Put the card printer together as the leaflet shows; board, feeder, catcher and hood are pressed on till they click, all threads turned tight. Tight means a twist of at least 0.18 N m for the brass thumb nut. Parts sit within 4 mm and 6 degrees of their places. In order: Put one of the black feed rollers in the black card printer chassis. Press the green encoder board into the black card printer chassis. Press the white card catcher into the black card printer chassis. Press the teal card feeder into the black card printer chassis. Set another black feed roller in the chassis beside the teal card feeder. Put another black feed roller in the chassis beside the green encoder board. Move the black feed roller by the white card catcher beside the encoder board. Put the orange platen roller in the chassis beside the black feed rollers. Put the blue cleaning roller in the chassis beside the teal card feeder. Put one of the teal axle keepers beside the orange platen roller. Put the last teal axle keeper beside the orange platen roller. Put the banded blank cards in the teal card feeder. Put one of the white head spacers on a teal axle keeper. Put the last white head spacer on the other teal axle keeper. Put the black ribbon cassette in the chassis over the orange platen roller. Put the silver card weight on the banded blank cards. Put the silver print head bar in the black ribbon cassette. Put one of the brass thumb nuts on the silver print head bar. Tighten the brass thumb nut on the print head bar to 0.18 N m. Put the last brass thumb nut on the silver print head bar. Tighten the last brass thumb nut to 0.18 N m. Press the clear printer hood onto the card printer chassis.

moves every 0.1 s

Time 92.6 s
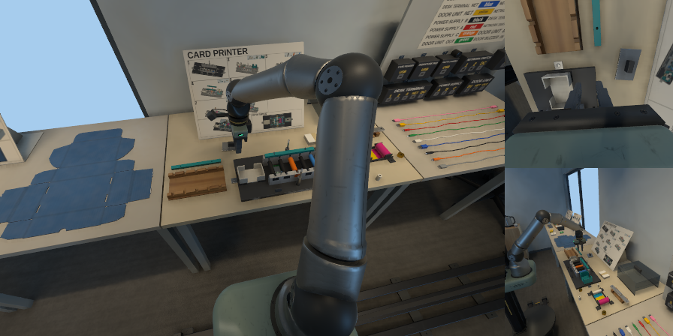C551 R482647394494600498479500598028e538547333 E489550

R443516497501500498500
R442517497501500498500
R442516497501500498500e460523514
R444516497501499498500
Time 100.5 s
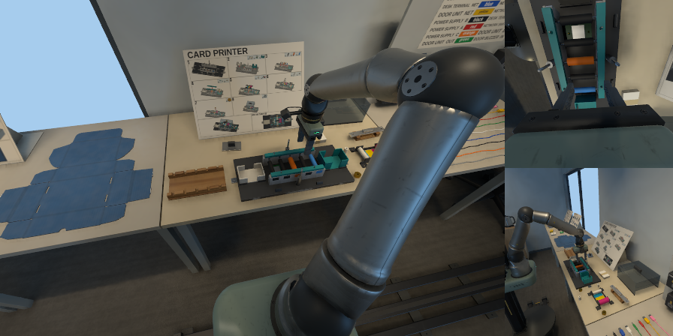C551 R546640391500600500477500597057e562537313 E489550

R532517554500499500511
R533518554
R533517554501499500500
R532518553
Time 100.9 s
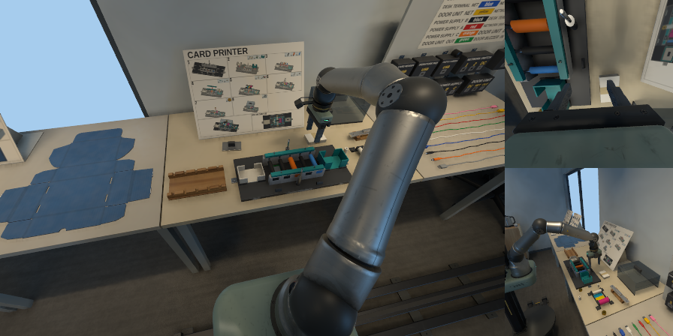C551 R562647418499600499476500597068e569555331 E489550

R529521549501499499500
R523522539
R513522522
R505518508
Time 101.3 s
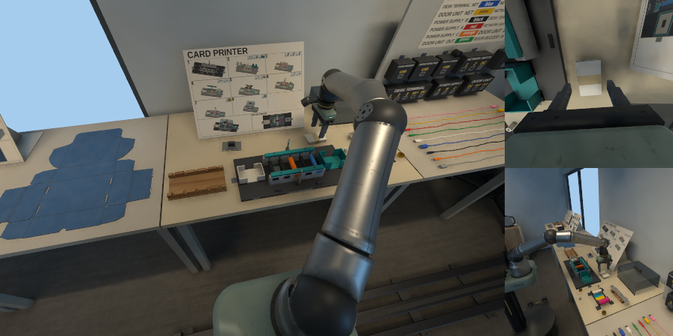C551 R570656431500600500475500597068e569574344 E489550

R501509502
hold
hold
R500505500
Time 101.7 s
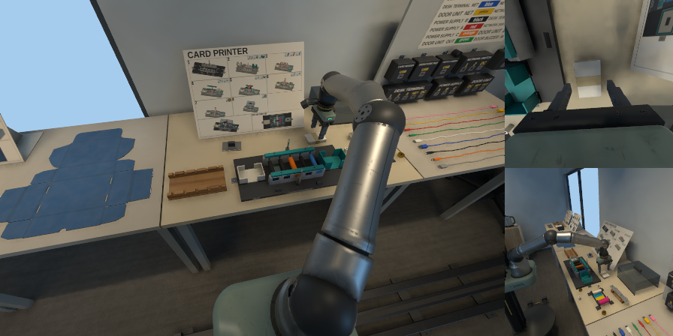C551 R570658432500600500475500597068e569575344 E489550

R500510500500499500500
R500516500
R500519500
R500517500
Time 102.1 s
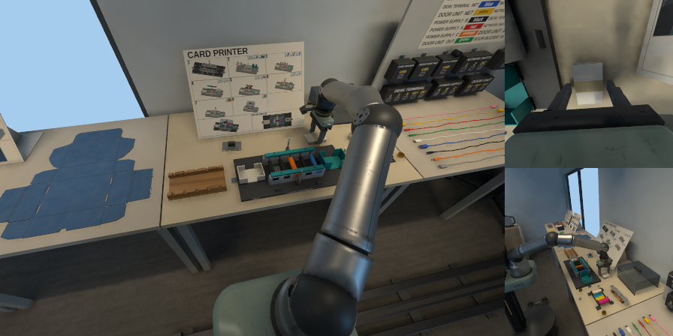C551 R570665431500600500474500597068e569578345 E489550

R500511500
R500505500
R499502500500500500460
R499500500500500500460
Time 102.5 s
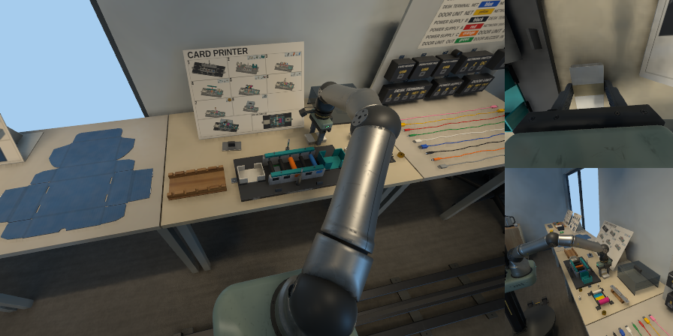C551 R570667431500600500474500597054e569579346 E489550

R500500500500500500460
R500500500500500500490
R500499500500500500490
R500493500500500500490
R500484500e502494496
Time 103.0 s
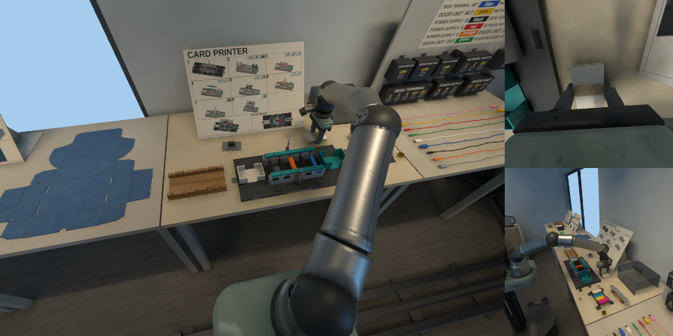C551 R570665431500600500474500597053e569579346 E489550

R501472496
R503464490
R506465476500501500500
R508474463
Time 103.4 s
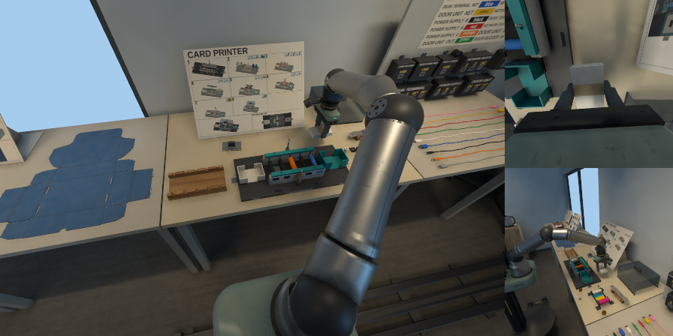C551 R572651424500600501475500597053e571568339 E489550

R511485452500502500500
R512495446499502500500
R511499447499502501500
R510500454
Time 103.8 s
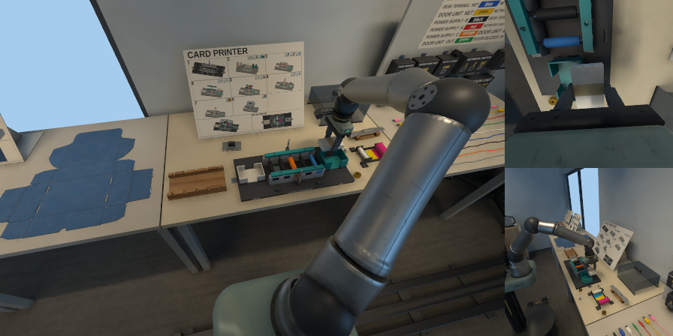C551 R577649401500600501478499597053e576551322 E489550

R507501466499501500500e505484476
R504501479
R502500491
hold
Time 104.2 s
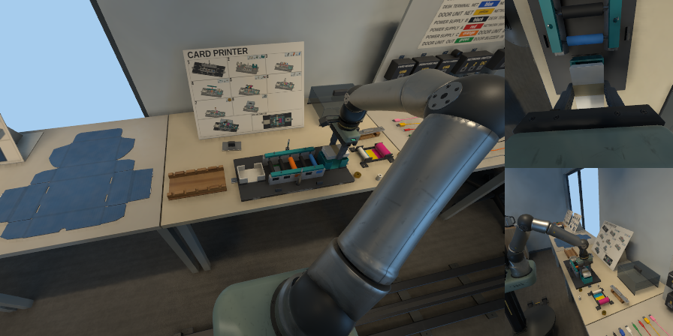C551 R579649393500600500478500598053e577546315 E489550

hold
hold
R500503500
R500507500
R500508500
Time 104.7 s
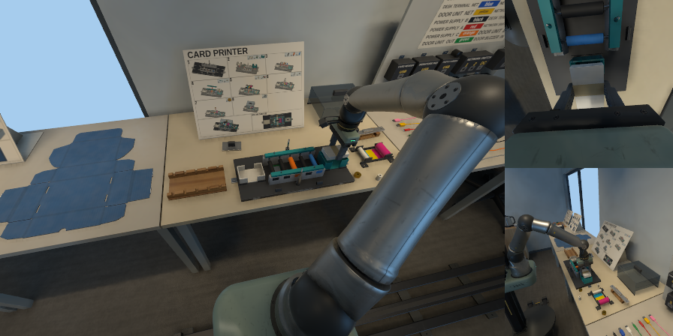C551 R579651393500600500478500598053e578547315 E489550

R500508500501500499500
R500508500
R500509500
R500512500
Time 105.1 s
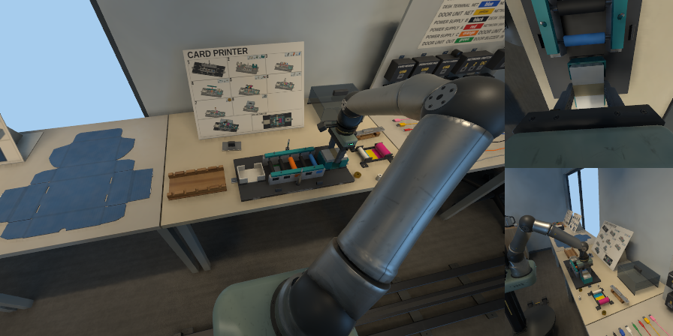C551 R579654393501600500478500598053e578548317 E489550

R500514500
R500514500
R500513500
R500510500
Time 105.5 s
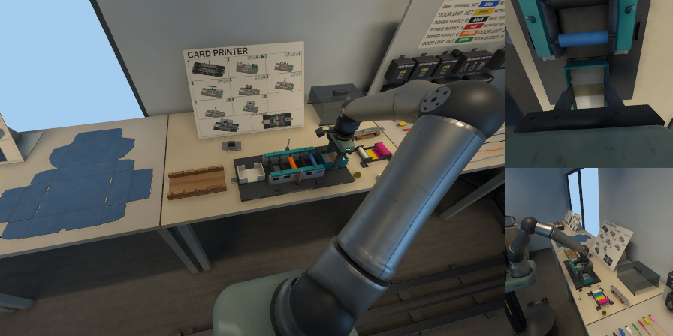C551 R579661393501600500478500598053e579550319 E489550

R500507500
R500504500
hold
hold
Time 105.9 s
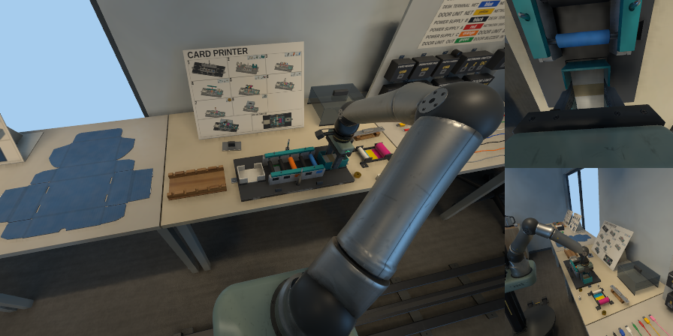C551 R579663393501600500478500598053e579551320 E489550

R500500500
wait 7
R500500500500500500510
R500500500500500500509
hold
hold
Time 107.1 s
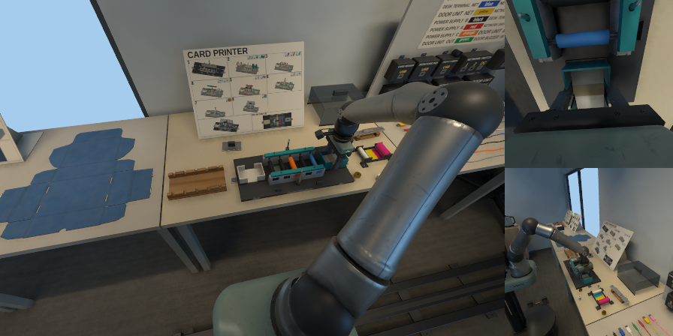C551 R579663393501600500478500598063e579551320 E489550

R500498500
R500493500
R501484500500501500500
R502470501500502500500
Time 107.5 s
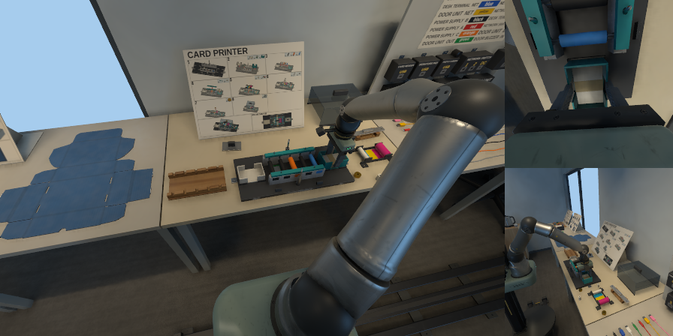C551 R579657393501600500479500598062e579550318 E489550

R504463503500505500500
R507475507500518500500
R510491509500530501468
R512498511500534501500
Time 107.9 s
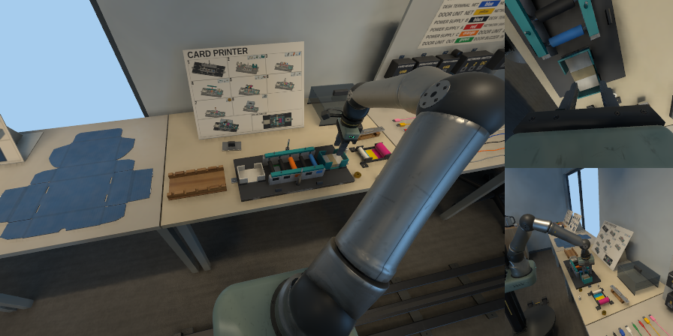C551 R583648397500600500512500599031e576546317 E489550

R514499512500535500500
R513500513500536500500
R513501513500536500500
R514500512500535500500
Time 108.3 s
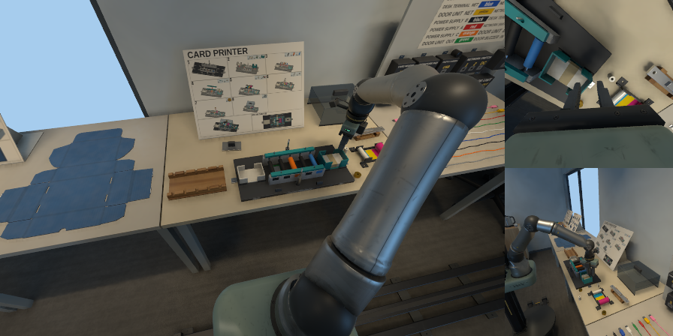C551 R589648402500600500562500578030e573549322 E489550

R514500512500535500500
R514501512500535500500
R514501513500535500500
R512502512500536500500e500511511
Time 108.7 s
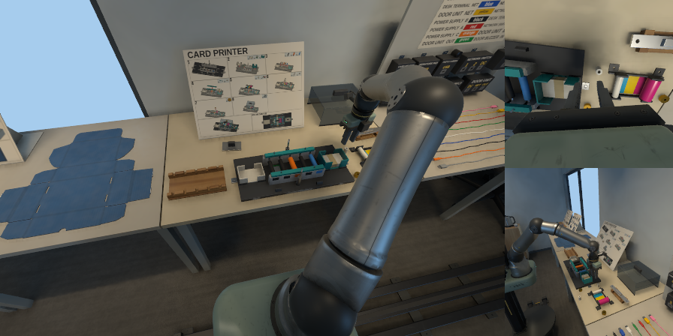C551 R595648408500600500594500534030e572554327 E489550

R511504510500534500500
R511509509500528500500
R509514508501521500500
R505516505500511500500
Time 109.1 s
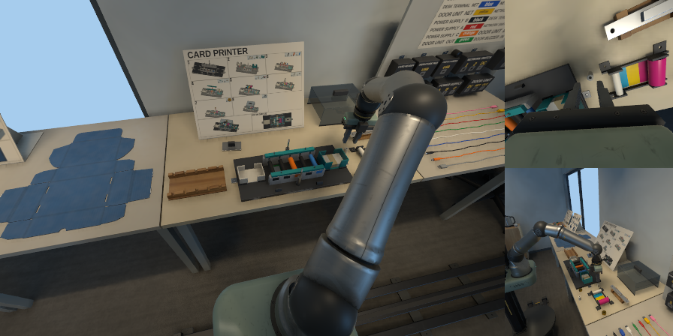C551 R599653412500600500600500496030e572559332 E489550

R503514502500503499500
R501509501
hold
R500500500
hold
R500501500
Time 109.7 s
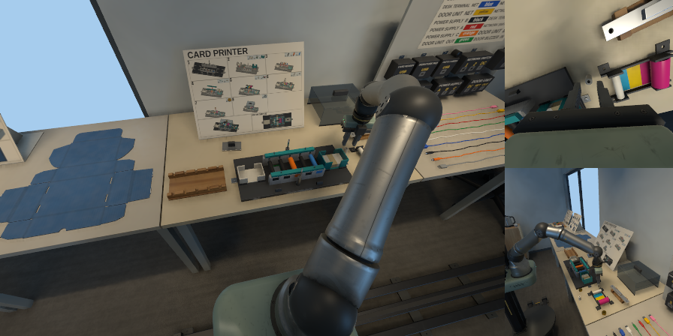C551 R599656412500600500600500495030e572561334 E489550

R500505500
R500511500
R500516499
R500518499
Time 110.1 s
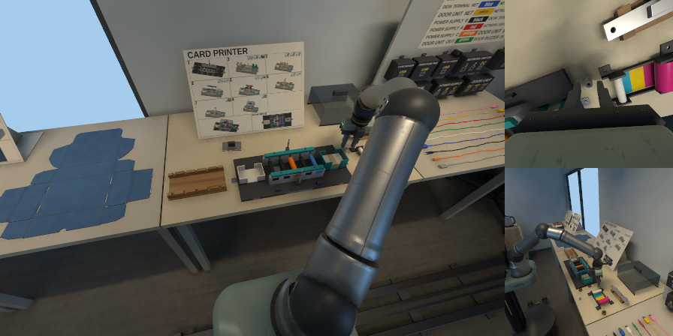C551 R599661412500600500600500495030e573563335 E489550

R500516500
R500512500
hold
R500501500500500501470
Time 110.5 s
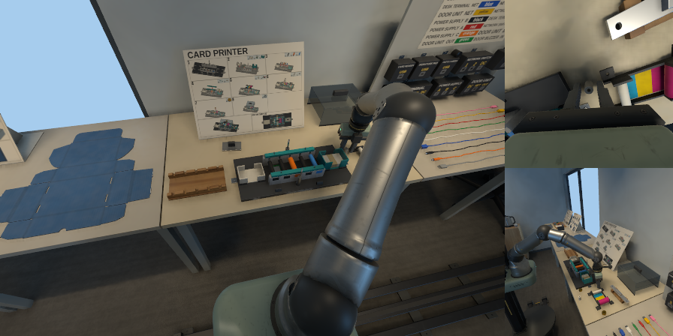C551 R599666412500600500600500495030e573565336 E489550

hold
R500500500500500500500
hold
R500498500
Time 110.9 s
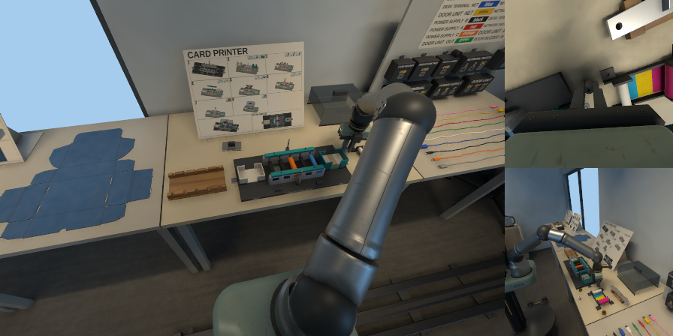C551 R599666412500600500600500495014e574565336 E489550

R500491500
R496482500
R482474498500498500500
R466470496500496500500
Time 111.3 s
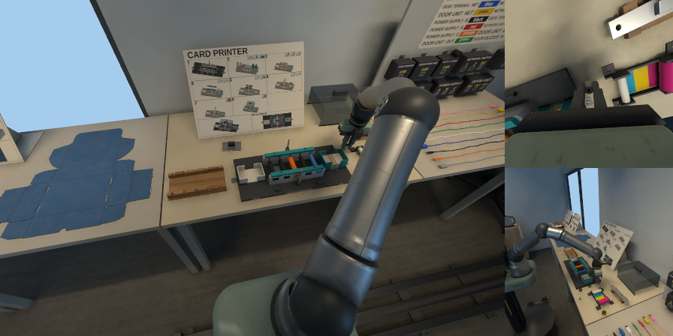C551 R596659411500600500600500496014e571560334 E489550

R452473494500494500500
R443479492499493500500
R439481492499493500500
R440481492500493500500
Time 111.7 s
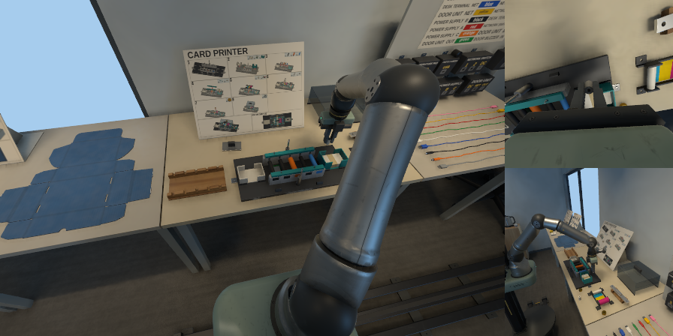C551 R572648408500600500600500506014e559548328 E489550

R440481492500493501500
R440481493499493501500e479485489
R443482493499494500500
R450483493500494500500
